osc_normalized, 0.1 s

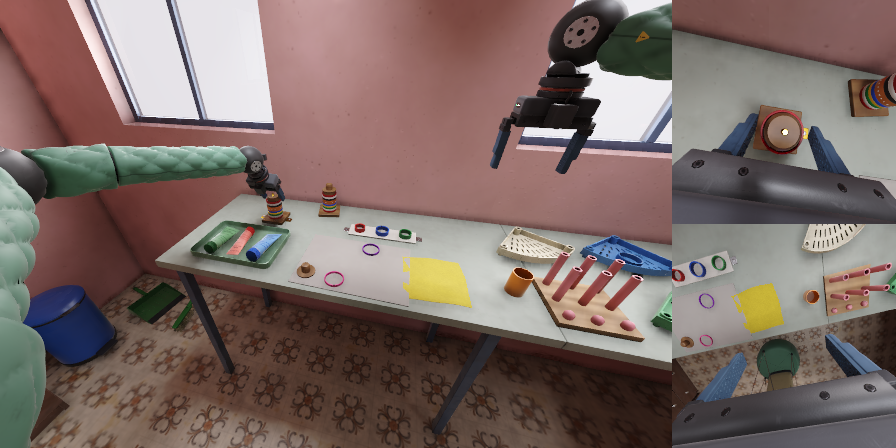R 711 -235 375, 0 0 -100, 0 -100 0, 110. L 936 482 104, 50 -3 -87, -4 -100 1, 72. Base. Camera 149 23 543, 81 21 -55, 25 -97 0

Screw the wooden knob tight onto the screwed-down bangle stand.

[0.004, 0.002, -0.002, 0.000, 0.000, 0.000, -1.00, -0.057, -0.012, 0.065, 0.010, 0.008, 0.042, -0.31, 0.000, 0.000, 0.000]
